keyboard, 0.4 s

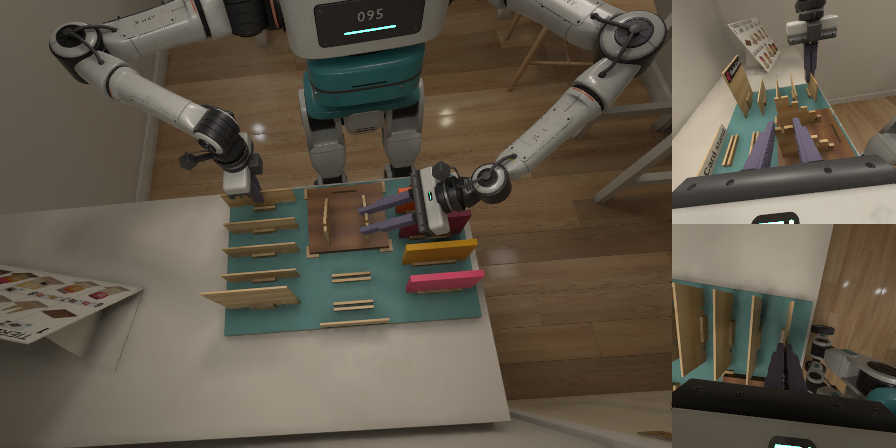R -251 799 398, 1 100 0, -7 0 100, 3. L 4 754 308, -88 47 -6, -6 1 100, 33. Base. Camera 888, -7 93 37, 100 8 0

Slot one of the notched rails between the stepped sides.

R> d41 r59 s1 x3 L> x33
